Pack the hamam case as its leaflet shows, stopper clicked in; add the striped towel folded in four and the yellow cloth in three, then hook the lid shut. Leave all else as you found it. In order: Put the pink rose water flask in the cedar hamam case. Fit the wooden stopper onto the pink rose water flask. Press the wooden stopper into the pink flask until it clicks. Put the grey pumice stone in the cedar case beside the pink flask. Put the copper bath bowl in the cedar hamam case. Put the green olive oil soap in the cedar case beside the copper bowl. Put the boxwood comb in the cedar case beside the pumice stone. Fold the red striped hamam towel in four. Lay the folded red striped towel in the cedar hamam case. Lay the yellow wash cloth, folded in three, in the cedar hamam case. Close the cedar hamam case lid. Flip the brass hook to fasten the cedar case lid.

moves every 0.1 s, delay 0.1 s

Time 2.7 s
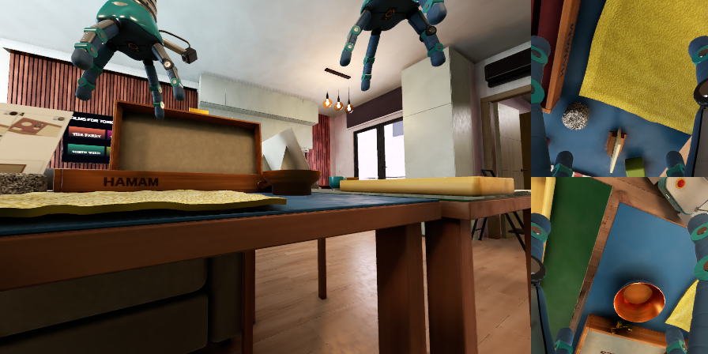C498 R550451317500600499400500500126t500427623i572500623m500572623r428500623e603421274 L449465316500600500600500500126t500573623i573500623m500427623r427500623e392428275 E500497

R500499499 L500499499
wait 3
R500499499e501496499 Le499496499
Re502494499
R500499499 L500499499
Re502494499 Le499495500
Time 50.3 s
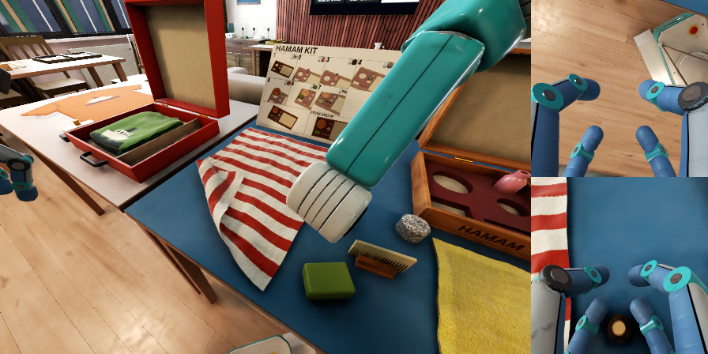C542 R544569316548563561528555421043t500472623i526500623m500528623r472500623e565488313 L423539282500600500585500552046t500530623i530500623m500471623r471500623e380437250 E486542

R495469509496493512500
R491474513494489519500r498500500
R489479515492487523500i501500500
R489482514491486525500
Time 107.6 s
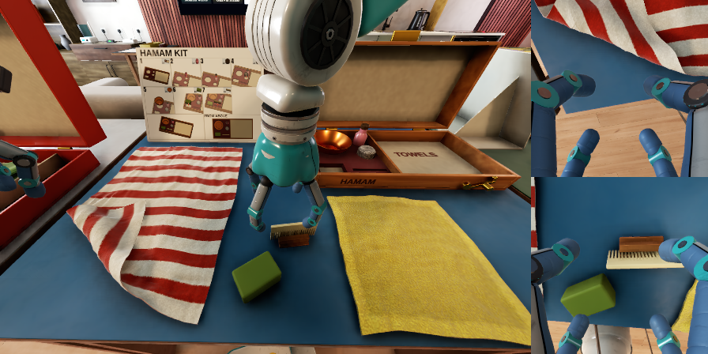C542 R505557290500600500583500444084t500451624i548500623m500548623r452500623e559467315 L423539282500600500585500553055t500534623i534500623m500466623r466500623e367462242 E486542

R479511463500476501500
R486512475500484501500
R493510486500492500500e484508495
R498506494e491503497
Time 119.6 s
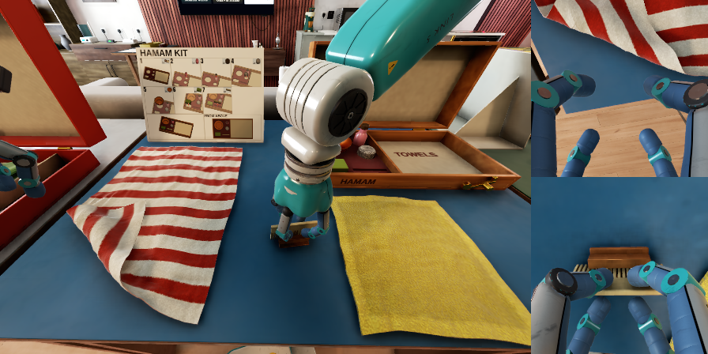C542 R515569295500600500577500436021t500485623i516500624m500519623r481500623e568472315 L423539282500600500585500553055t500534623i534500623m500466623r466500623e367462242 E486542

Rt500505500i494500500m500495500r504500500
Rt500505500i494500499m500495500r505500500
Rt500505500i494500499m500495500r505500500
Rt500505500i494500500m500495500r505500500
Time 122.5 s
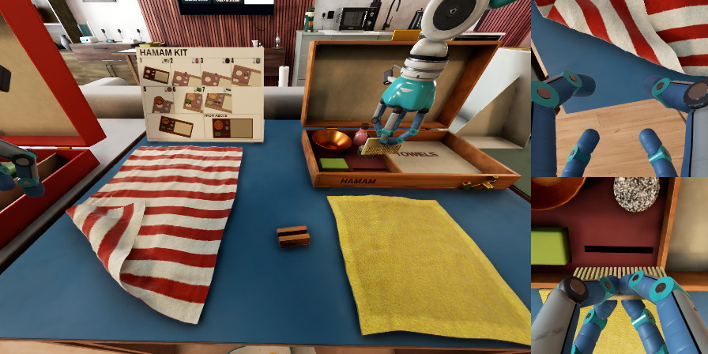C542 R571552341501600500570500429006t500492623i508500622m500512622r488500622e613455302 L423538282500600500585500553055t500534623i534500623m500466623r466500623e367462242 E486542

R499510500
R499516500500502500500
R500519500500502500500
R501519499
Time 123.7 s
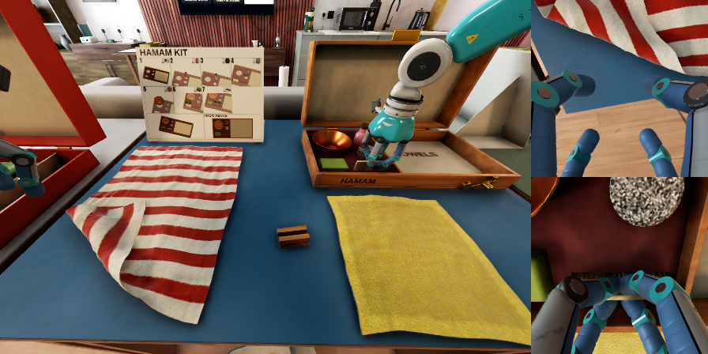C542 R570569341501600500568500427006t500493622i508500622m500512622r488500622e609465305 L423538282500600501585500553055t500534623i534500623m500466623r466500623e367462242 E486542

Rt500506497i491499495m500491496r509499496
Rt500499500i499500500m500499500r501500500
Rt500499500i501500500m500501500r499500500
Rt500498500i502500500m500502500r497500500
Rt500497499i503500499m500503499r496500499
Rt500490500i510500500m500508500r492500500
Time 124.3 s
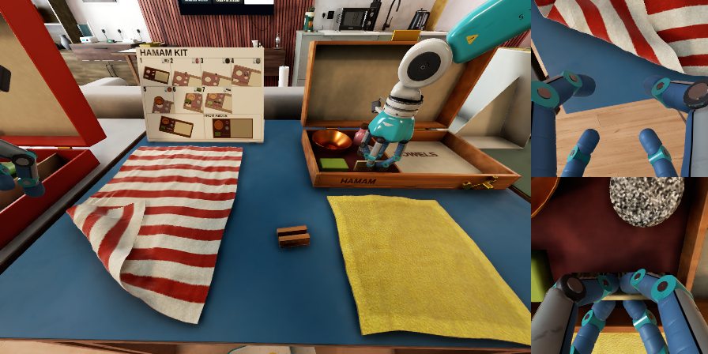C542 R570569341501600500568500427012t500490623i510500623m500515623r485500622e609465305 L423538282500600500585500553055t500534623i534500623m500466623r466500623e367462242 E486542

Rt500484500i516500500m500514500r487500500
Rt500489501i512500501m500510501r491500501
Rm500504501r497500501
Ri502500500m500499500
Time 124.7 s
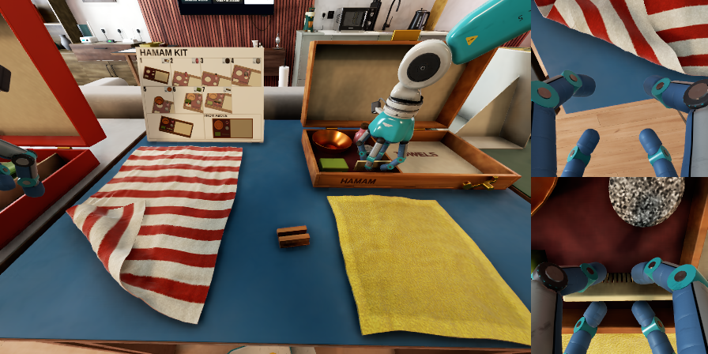C542 R570569341501600500568499427036t500476623i524500623m500525623r475500623e609466305 L423538282500600500585500553055t500534623i534500623m500466623r466500623e367462242 E486542

hold
Rm500499500
R500496499
R500493499
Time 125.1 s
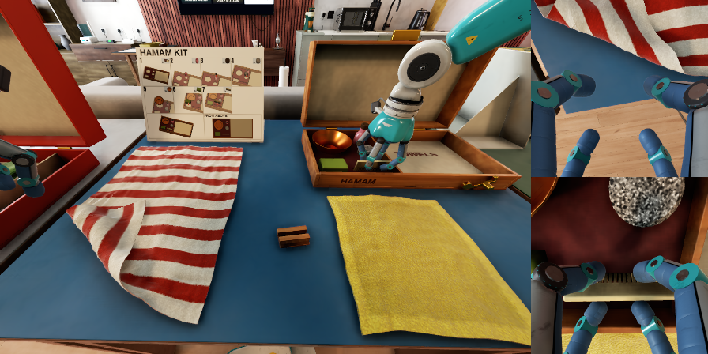C542 R570568341501600500568499427035t500476623i524500623m500524623r476500623e609465305 L423538282500600500585500553055t500534623i534500623m500466623r466500623e367462242 E486542

R500488500
R500483500
R500482499
R500486499
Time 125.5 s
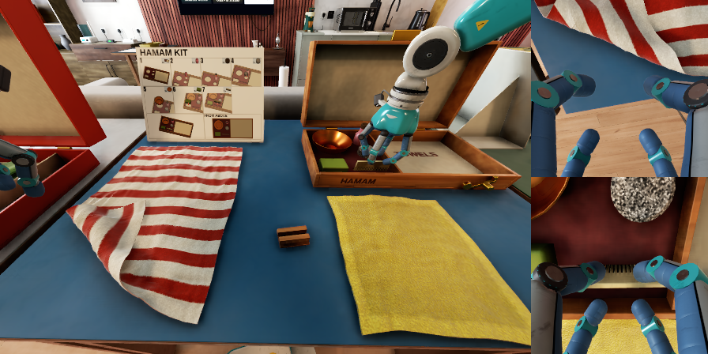C542 R571563341501600500568500427035t500476623i524500623m500524623r476500623e611462304 L423538282500600500585500553055t500534623i534500623m500466623r466500623e367462242 E486542

R500492499
hold
R501498500
hold
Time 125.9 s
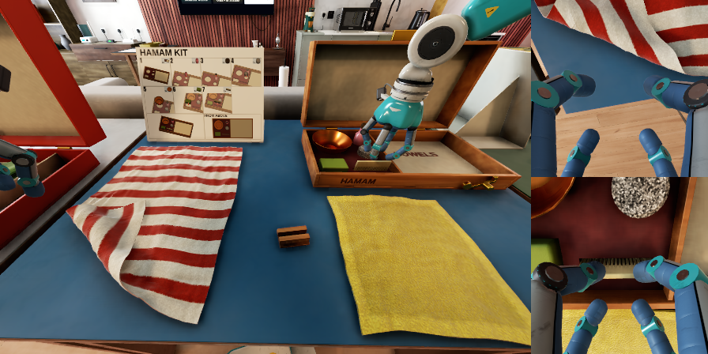C542 R571561341501600500568499427035t500476623i524500623m500524623r476500623e611461304 L423538282500600500585500553055t500534623i534500623m500466623r466500623e367462242 E486542

hold
R500499499 E508501
E531505
E559508
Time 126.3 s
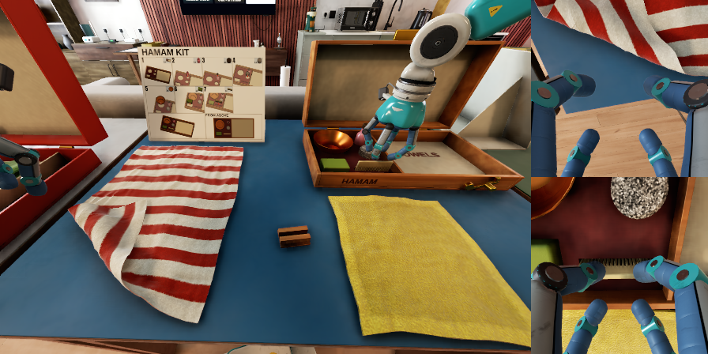C543 R575561338501600500565500424035t500476623i524500623m500524623r476500623e614461299 L425538285500600500587500550055t500534623i534500623m500466623r466500623e368462247 E488542

E578511
E576510
E553507
hold
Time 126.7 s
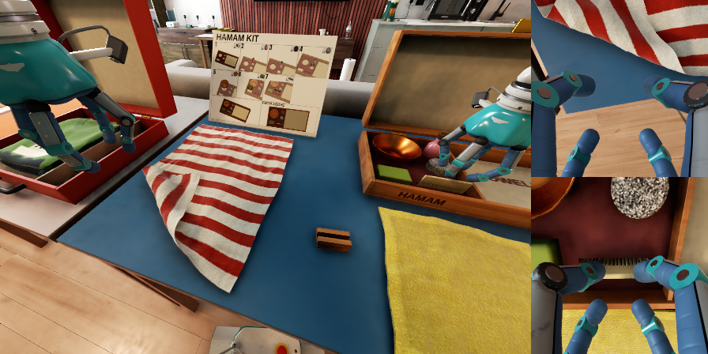C545 R604560311501600500539499408035t500476623i524500623m500524623r476500623e630460262 L446537306500600500598500522055t500534623i534500623m500466623r466500623e380461287 E506545

hold
hold
hold
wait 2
R495495498500498500500t500497500i503500501m500503500r497500500 L501497500500503500500t500499500i499500500m500501500
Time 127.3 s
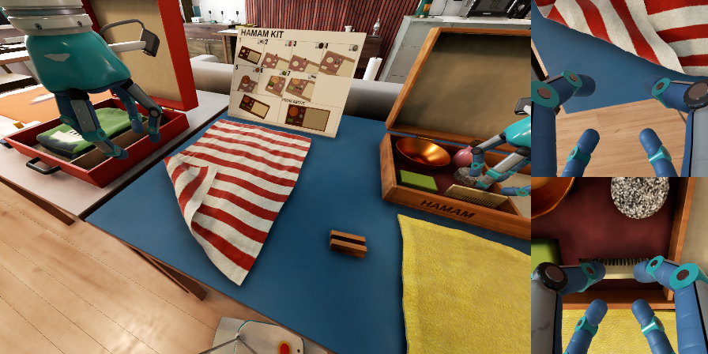C545 R607560307501600500536499407035t500476623i524500623m500524623r476500623e631460257 L449537308500600500598500518055t500534623i534500623m500466623r466500623e382461292 E508545

R488493496500495500500t500491500i509500501m500509500r491500500e497493503 L501495501500508500500r501500500
R476492494500491500500i509500500 L503496503500515500500
R464493491500486500500 L504499506500521500500
R456495488500482500500 L505503507500526500500
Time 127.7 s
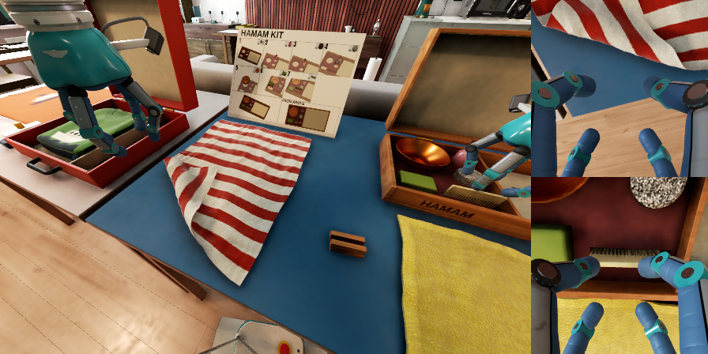C545 R600558305501600500545499411050t500468624i531500623m500531623r469500623e629457260 L450537309500600500600500501054t500534623i533500623m500466623r467500623e383461293 E508545

R451496487500480501500 L506504508500529500500
R449498486500479501500 L506506508500530500500
R450499487500479500500e477500523 L506507507500530500500
R449499487500479500500e473500525 L506508507500530500500
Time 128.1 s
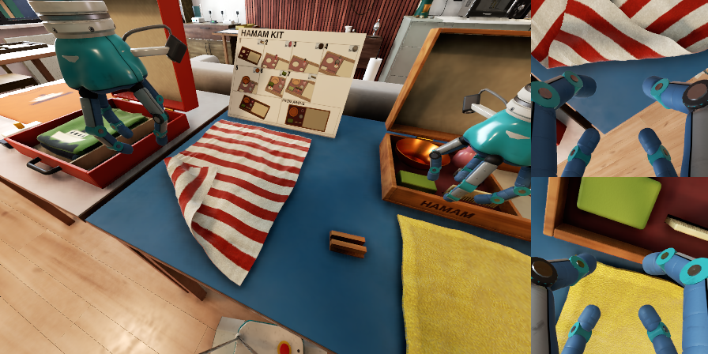C545 R579557300500600500570500428053t500467624i533500623m500533623r467500623e621457268 L453539313500600500591500459054t500534623i533500623m500466623r467500623e387463295 E508545

R450499487500480501500 L505508508500530500500
R450500486500480501500 L506509508500531500500
R450501486500480500500 L506509508501530500500
R450501487500480500500 L506509507501530500500
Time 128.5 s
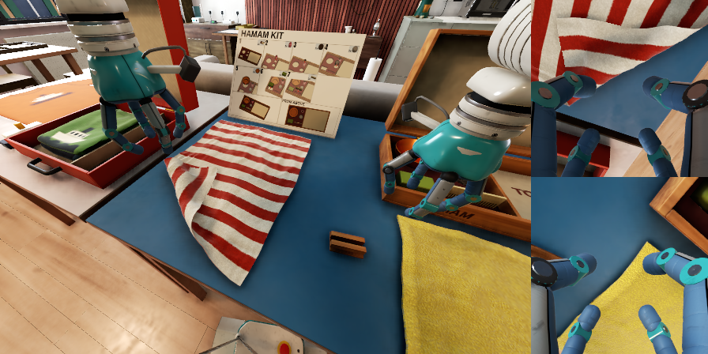C545 R557558295500600500588500453053t500467624i533500623m500533623r467500623e609460278 L455544317500600500564500423054t500534623i533500623m500466623r467500623e391466298 E508545

R450501486500479500500e459507521 L506510507500530500500
R451502486500479501500e458506519 L506510507500530500500e511505506
R451502487500480501500 L506510508500530500500e511502506
R450502487500480501500 L506510508500531500500e510506505
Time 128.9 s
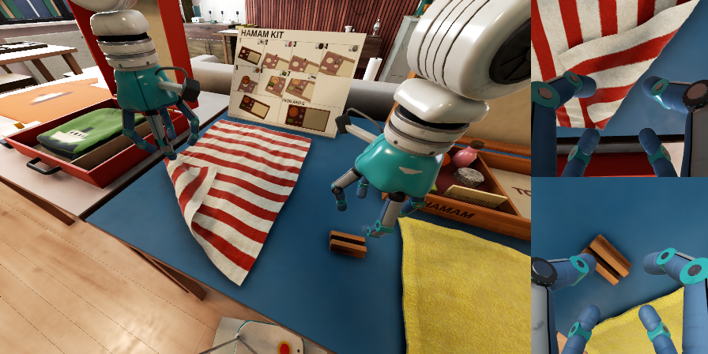C545 R535559289500600500599500483053t500467624i533500623m500533623r467500623e590462286 L458548320500600500524500403054t500534623i533500623m500466623r467500623e395467300 E508545

R450502487500480500500 L506511507500530500500e508507504
R449503486500479500500 L506511507500530500500
R450503486500479501500 L506511508500530500500
R451504487501479501500 L506513508500531500500
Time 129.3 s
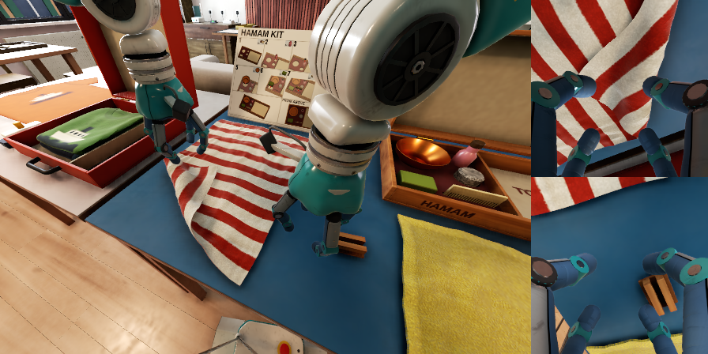C545 R513561283500600499599500514053t500467624i533500623m500533623r467500623e570467290 L461554324500600500479500402054t500534623i533500623m500466623r467500623e399471302 E508545

R451505487501480500500 L506513507500530500500
R454506487500482500500 L505513507500528500500
R460506489500484500500 L505512506500524500500
R473505492500488501500 L504510504501517500500
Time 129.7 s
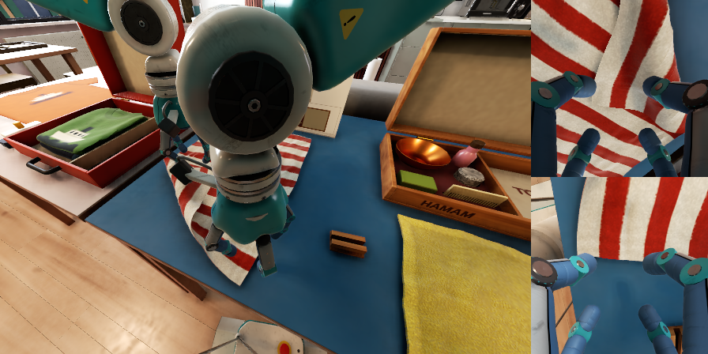C545 R493563278501600500591500542053t500467624i533500623m500533623r467500623e552472287 L463560328500600499440499420054t500534623i533500623m500466623r467500623e404475304 E508545

R484504495501493501500 L502507502501510500500
R493502498 L501503500500505500500
R498500499500499500500
hold
